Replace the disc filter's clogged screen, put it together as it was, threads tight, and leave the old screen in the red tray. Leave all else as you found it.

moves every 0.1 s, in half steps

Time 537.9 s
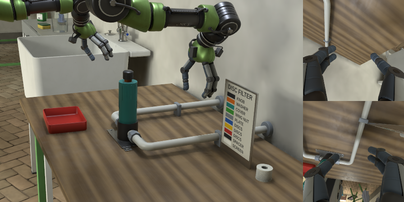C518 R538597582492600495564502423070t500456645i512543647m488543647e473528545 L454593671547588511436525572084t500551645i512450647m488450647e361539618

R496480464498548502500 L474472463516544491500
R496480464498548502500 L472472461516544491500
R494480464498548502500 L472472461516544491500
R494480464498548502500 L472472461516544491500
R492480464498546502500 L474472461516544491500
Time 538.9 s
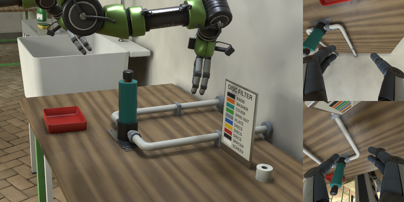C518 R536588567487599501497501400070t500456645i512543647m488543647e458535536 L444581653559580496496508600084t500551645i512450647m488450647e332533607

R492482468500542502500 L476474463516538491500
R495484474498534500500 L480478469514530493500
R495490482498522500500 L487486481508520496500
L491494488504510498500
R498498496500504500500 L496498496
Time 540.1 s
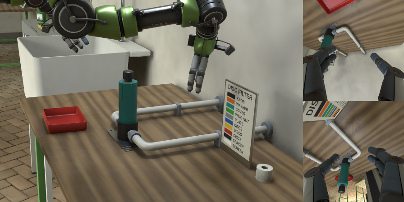C518 R535586563486599503478500403070t500456645i512543647m488543647e453536534 L441577648561579491514500599084t500551645i512450647m488450647e324530604

hold
hold
B500499500
B497492500
B493479500
R498500494 B488466500
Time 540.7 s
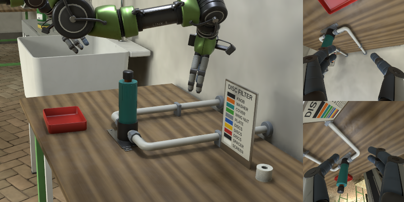C518 R536585560487599503478499403070t500456645i512543647m488543647e454536530 L441578646561579491514501599084t500551645i512450647m488450647e325529599

B485456500
B483449500
B482446500
B482447500
B484453500
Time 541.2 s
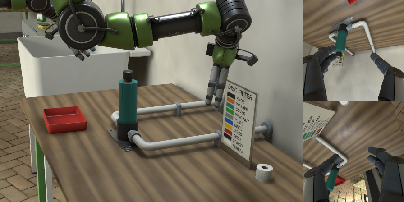C518 R545586530486599504478500403070t500456645i512543647m488543647e463536502 L451577616561579491514500599084t500551645i512450647m488450647e334529572

B487462500
B491474500
B495487500
hold
hold
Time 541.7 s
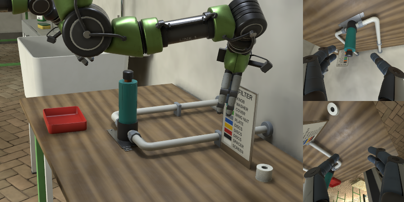C518 R549586518486599504478500403070t500456645i512543647m488543647e467537490 L455577603561579492514500599084t500551645i512450647m488450647e338529559

L496500504
hold
hold
hold
hold
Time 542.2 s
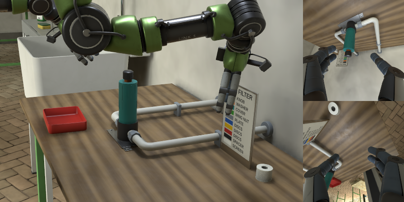C518 R549586519486599503478500403070t500456645i512543647m488543647e467536490 L455577604561579491514500599084t500551645i512450647m488450647e338529560

R498498500
hold
hold
hold
hold
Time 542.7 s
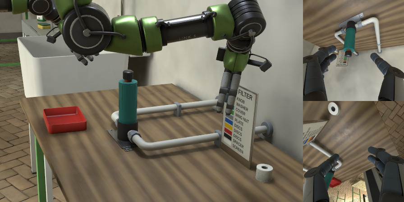C518 R549586519486599503478500403070t500456645i512543647m488543647e467536490 L455577604561579491514500599084t500551645i512450647m488450647e338529560

R498500498 L498500498
R498508498e500510500 L498510498e500510500
R498524500e500526500 L498526500e500526500
R498544500e500542500 L498544500e500542500
R498558500e500550500 L498558500e500550500
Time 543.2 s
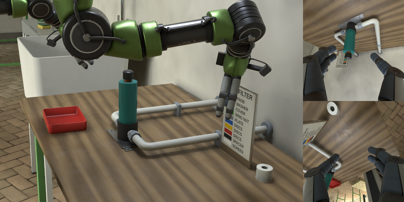C518 R549589519486599503478500403070t500456645i512543647m488543647e467540490 L455581604561579491514500599084t500551645i512450647m488450647e338533560

R498562500e500552500 L498562500e500552500
R498554498e500552500 L498556498e500552500
R498550498e500552500 L498550498e500552500
R498548498e500552500 L496548498e500552500
R498544500e500552500 L496546500e500552500
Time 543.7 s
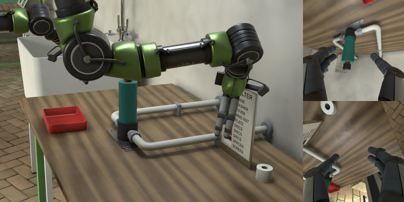C518 R549602519486599503478500403070t500456645i512543647m488543647e467551490 L455593604561579491514500599084t500551645i512450647m488450647e338544560

R498532500e500548500 L498534500e500548500
R498516500
hold
hold
hold
hold
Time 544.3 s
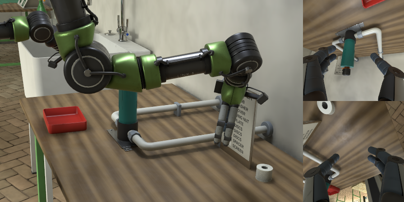C518 R549606519486599503478500403070t500456645i512543647m488543647e467557490 L455597604561579491514500599084t500551645i512450647m488450647e338550560

R508504500500508502500 L506508492
R522508499502518502500 L517514485
R538514498504528504500 L525520479
R548520500504536506500 L527522477
R556522499504542508500 L527520477
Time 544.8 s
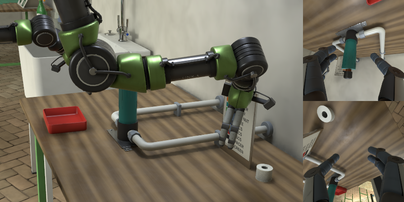C518 R555608519485599507464501407070t500456645i512543647m488543647e471556490 L458600601561579491514500599084t500551645i512450647m488450647e339551564

R556524497504544508500 L523518479
R558522497504546506500 L515512485
R558522497504546506500
R556522499504546506500
R556524503504544506500
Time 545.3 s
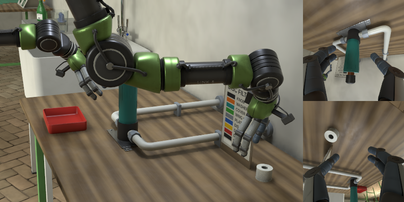C518 R567614519482597516435500424070t500456645i512543647m488543647e480553490 L462603598561579491514500599084t500551645i512450647m488450647e341552567

R555526509504544506500
R553530513504544504500
R553534521502544502500
R549538528502544500500
R541532528500538498500
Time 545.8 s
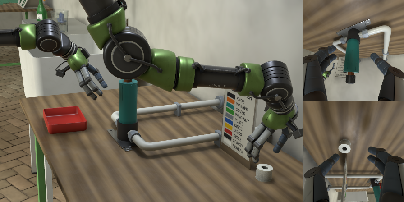C518 R579621522485596524414499449070t500456645i512543647m488543647e488549492 L462603598561579491514500599084t500551645i512450647m488450647e341552567

R529526523500528498500
R515514513500516498500
R506506506500508498500
hold
R498498500
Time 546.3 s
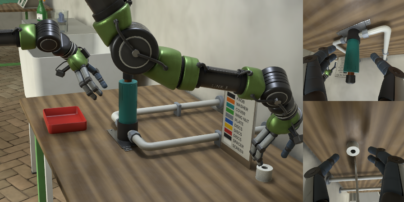C518 R584625525489596526408500461070t500456645i512543647m488543647e491547493 L462603598561579491514500599084t500551645i512450647m488450647e341552567

hold
hold
hold
R496516510t500504500i500496500m500496500
R495532520i500497500m500497500
R493546528t500511499i500492499m500492499
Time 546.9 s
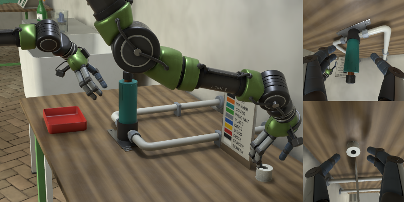C518 R583628527489596526408500461064t500459645i512540647m488540647e492546494 L462603598561579491514500599084t500551645i512450647m488450647e341552567

R493550528t500503500i500498500m500498500
R493548522t500510498i500491499m500491499
R493542514t500497501i500501501m500501501
R494526508
R496512502t500503501i500497500m500497500
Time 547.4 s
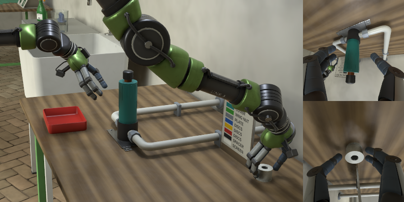C518 R582637531489596525408500461058t500462646i512537647m488537647e497543497 L462603598561579491514500599084t500551645i512450647m488450647e341552568

Rt500509500i500489500m500489500
Rt500503499i500497499m500497499
Rt500510498i500492499m500492499
Rt500505500i500495500m500495500
Rt500507499i500494499m500494499
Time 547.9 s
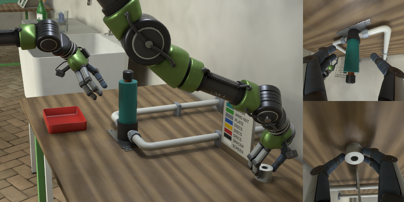C518 R582637531489596525408500461038t500473645i512528646m488528646e497543497 L462603598561579491514500599084t500551645i512450647m488450647e341552567

Rt500512497i500490498m500490498
R498498500t500520493i500485496m500485496
R498496500t500519493
R496482494t500519493i500483495m500483495
R489466485500498500500t500518494
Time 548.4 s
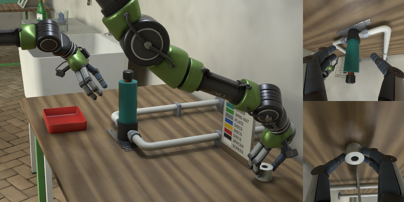C518 R582636531489596525408500461035t500475644i512527646m488527646e497543496 L462603598561579491514500599084t500551645i512450647m488450647e341552567

R468448470500494500500
R442436459500490500500
R414434456500480500500
R392438461500472500500
R378446472500466500500
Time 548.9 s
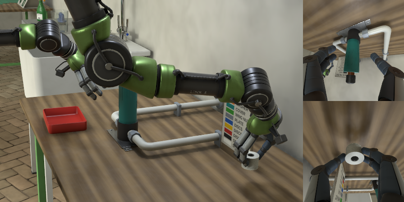C518 R567624523487596524414501450035t500475644i512526646m488527646e478554491 L462603598561579491514500599084t500551645i512450647m488450647e341552567

R373454482500462500500
R372464496500458502500
R370472512500456502500
R369482530500454502500
R370488544500454500500
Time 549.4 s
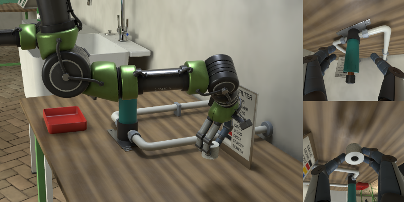C518 R540617524480596518433500426035t500475644i512526646m488527646e456559489 L462603598561579491514500599084t500551645i512450647m488450647e341553567

R372492550500454500500
R374494552500454500500
R375496554500454500500
R375496554500454500500
R375494554500456500500
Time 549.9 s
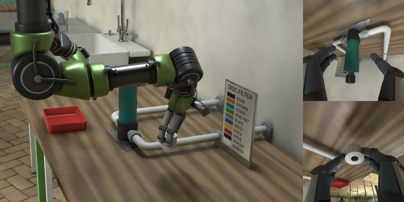C518 R513616536477597510462500408035t500475644i512526646m488527646e440560486 L462603599561579491514500599084t500551645i512450647m488450647e341553568

R374494552500456502500
R375496554502456502500
R377498554502456502500
R378506552502454500500
R382514550500456500500
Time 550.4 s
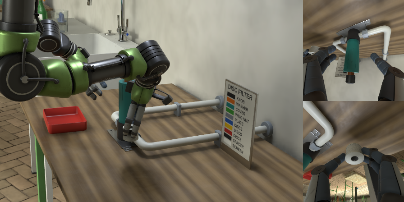C518 R487616547475597501494500400035t500475644i512526646m488527646e431559478 L462603599561579491514500599084t500551645i512450647m488450647e341553567

R394530543500464500500
R408544539500476502500
R423560532502488502500
R435570527
R449568521
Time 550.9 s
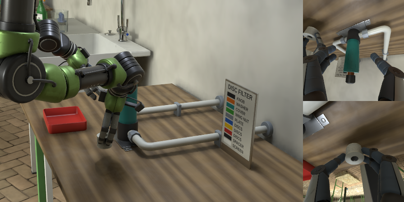C518 R470625554475597497509500400035t500475644i512526646m488527646e431558472 L462603599561579491514500599084t500551645i512450647m488450647e341553567

R461558514
R476538507
R488518503500500500500
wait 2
R500500500
hold
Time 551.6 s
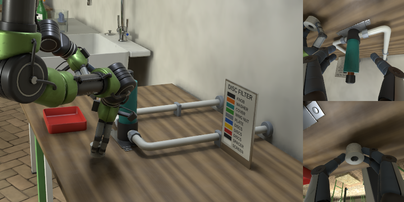C518 R465633556475597497509500400035t500475644i512526646m488527646e433558472 L462603599561579491514500599084t500551645i512450647m488450647e341553567

R500506500
R502518500498500500500
R502526500
R502524500
R500514500
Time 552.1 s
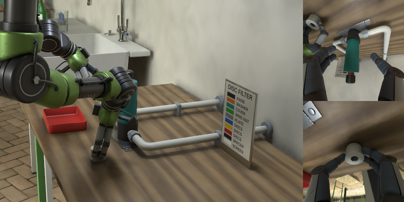C518 R465637556474597497509499400035t500475644i512526646m488527646e434558473 L462603599561579491514500599084t500551645i512450647m488450647e341553567

hold
Rt500509498i500492498m500491498
Rt500501500i500500501m500500501
Rt500499500i500501500m500502500
Rt500499500i500501500
hold
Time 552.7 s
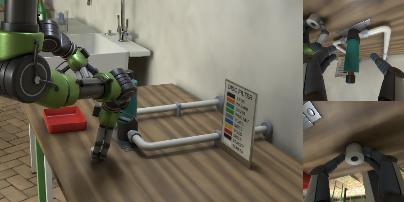C518 R465638556475597497509499400039t500473644i512528646m488529646e434559473 L462603599561579491514500599084t500551645i512450647m488450647e341553567

Rt500499500i500502500m500501500
Rt500488500i500511500m500511500
Rt500485501i500513500m500512500
Rt500488501i500509500m500509500
Rt500495501i500503500m500503500
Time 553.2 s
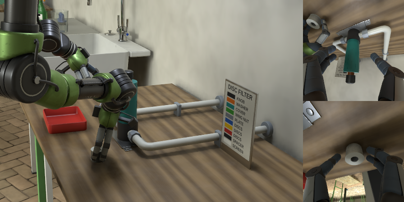C518 R465638556475597497509499400063t500459645i512539646m488539646e434559473 L462603599561579491514500599084t500551645i512450647m488450647e341553567

R500500500
Rt500501500
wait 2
R498488498t500498500i500502500m500502500
R498466498
R498434498
R500406500
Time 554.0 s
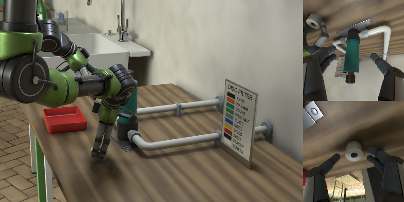C518 R465633556475597497509499400065t500458645i512540646m488541646e433558472 L462603599561579491514500599084t500551645i512450647m488450647e341553567

R500386500
R500376500
R500374498
R500372498
R500372502
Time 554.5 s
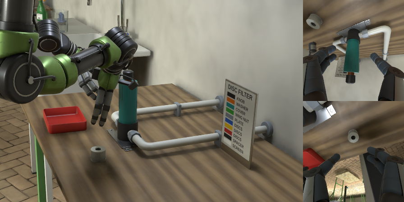C518 R465607556475597497509499400066t500458645i512541646m488541646e432558470 L462603599561579491514500599084t500551645i512450647m488450647e341553567

R502372506
R507378518
R516386537500502498500
R529404561500504492500
R538428582501508484500
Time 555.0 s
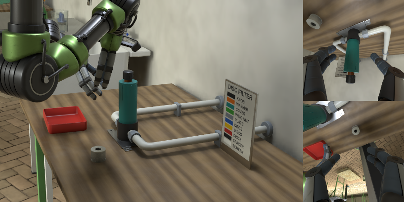C518 R467584561476597497508499400066t500458645i512541646m488541646e438560479 L462603598561579491514500599084t500551645i512450647m488450647e341553567

R545454600501512478500
R549478608501512476500
R552494612503512476500
R552502612503512478500
R545504600503510480500
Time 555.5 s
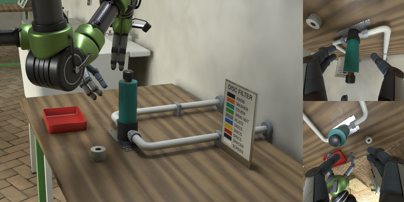C518 R479577585492600499499499400066t500458645i512541646m488541646e449559498 L462603599561579491514500599084t500551645i512450647m488450647e341553568

R536504578503508484500
R525502551
R513500525502502494500
hold
R500500500
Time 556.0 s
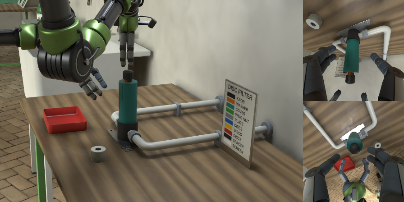C518 R485577596500600500495500400066t500458645i512541646m488541646e452558507 L462603599561579491514500599084t500551645i512450647m488450647e341553568

hold
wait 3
R500500496
hold
hold
R500498498
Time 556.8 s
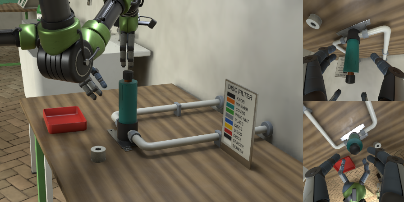C518 R485578596500600500495500400066t500458645i512541646m488541646e452558507 L462603599561579491514500599084t500551645i512450647m488450647e341553567

hold
hold
R500512498500502500500t500508500i500495500m500495500
R498528496t500510500
R498538496t500505500i500495500m500495500
R498542496t500505500i500495500m500495500
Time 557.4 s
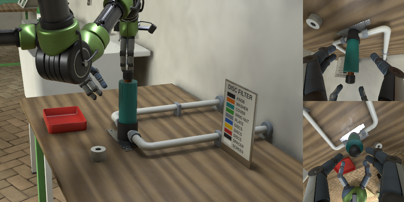C518 R485582596500600500494500400054t500465646i512536646m488536646e452558505 L462603599561579491514500599084t500551645i512450647m488450647e341553567

R498538496i500495500m500495500
R498534498i500495500m500495500
R498522496t500506499i500496500m500496500
Rt500503500
Rt500511500i500490500m500490500
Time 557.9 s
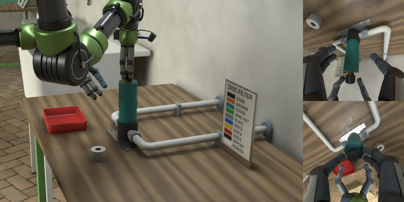C518 R485588596500600500494500400043t500471645i512531647m488531646e451558503 L462603599561579491514500599084t500551645i512450647m488450647e341553567

Rt500504500i500488500m500488500
Rt500505500
R500498500500498500500t500504500i500495500m500495500
R500498500500486500500t500504499i500498499m500499499
R498498500500470500500t500510497i500493498m500493498
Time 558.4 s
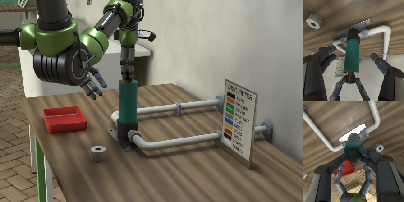C518 R485588596500600500499500400026t500478645i512522647m488522647e451558503 L462603599561579491514500599084t500551645i512450647m488450647e341553567

R498498500500446500500t500516493i500487495m500487495
R498498498502422500500t500518493i500485495m500485495
R498498498502406500500i500485495
R498496498502402500500t500518493i500484495m500484495
R498496498502414500500
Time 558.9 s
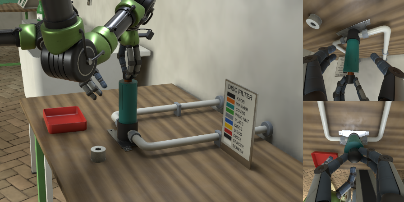C518 R484588596500600500555500416023t500480644i512520646m488520646e454557507 L462603599561579491514500599084t500551645i512450647m488450647e341553567

R498496498500434500500
R498496498500460500500
hold
hold
Rt500517494m500485495
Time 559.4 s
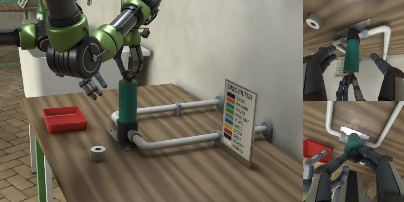C518 R484588596500600500573500431023t500481644i512520646m488520646e457556511 L462603599561579491514500599084t500551645i512450647m488450647e341553567

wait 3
Rt500515494i500486495m500486495
hold
Rt500514495i500487496m500487496
R498496500
hold
hold
Rt500507498i500493498m500493498
R500496498t500499500i500499500m500499500
R500496496500506500500t500498500i500501500m500501500
R502496492500514500500t500497500i500503500m500503500
R505496488500524500500t500497500i500504500m500504500
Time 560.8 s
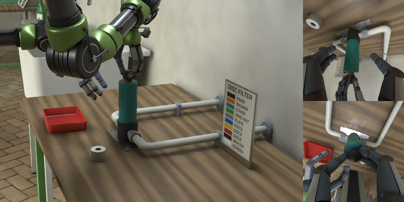C518 R484587595500600500569500428029t500477645i512522647m488523647e457556510 L462603599561579491514500599084t500551645i512450647m488450647e341552567

R507496484500534500500t500493500i500508500m500508500
R509496480500538500500t500483500i500515500m500515500
R509496480502538500500t500477499i500518500m500517500
R507498484502532500500t500478499
R505498486500524500500t500491500m500508500
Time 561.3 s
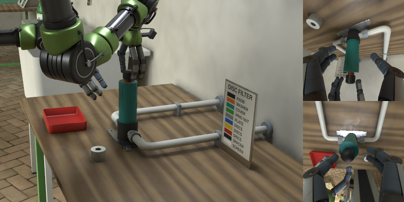C518 R486587592500600501549500413072t500451645i512541647m488540647e454558505 L462603599561579491514500599084t500551645i512450647m488450647e341553567

R499498482500514500500t500501501
R495498476t500505501
R491498470
R486500467t500502500
R492500458
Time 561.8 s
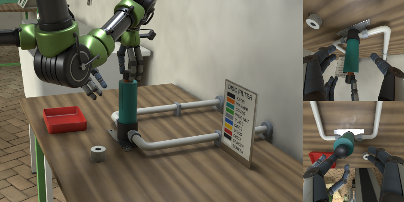C518 R485587588500600501545500411074t500452646i512543647m488543647e452559501 L462603599561579491514500599084t500551645i512450647m488450647e341553567

R504500454t500505500
R526500455t500507500
R546498466t500509500
R560498493t500510500
R563498523t500507500
